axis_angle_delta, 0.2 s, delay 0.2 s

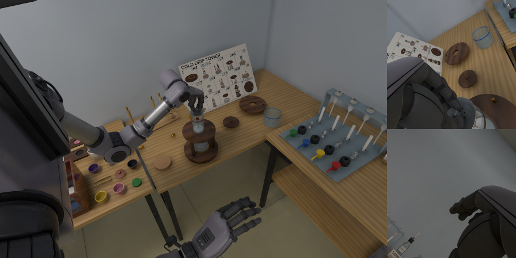R 399 -185 339, 87 -8 -49, 50 20 84, 96, tips 15 -12 123, 26 105 124, 5 106 125, -16 106 122, -40 102 103. L 554 344 283, -1 1 -100, -94 -34 0, 7, tips 15 -35 124, 21 -57 125, 5 -58 125, -12 -43 56, -28 -40 51. Base. Camera 218 -385 925, 28 67 -69, 88 -47 -10

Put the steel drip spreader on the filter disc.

right position: 0.0 0.0 0.0; rotation: 0.86 0.37 -0.36 0.1
left position: 0.2 0.1 0.0; rotation: 0.33 0.17 -0.93 0.1; gripper: 0.0; thumb: 0.2 -1.4 -0.5; index: -0.1 0.8 -0.3; middle: 0.0 0.7 -0.3; ring: 0.0 0.0 0.0; little: 0.0 0.0 0.0
base: 0.0 0.0 0.0
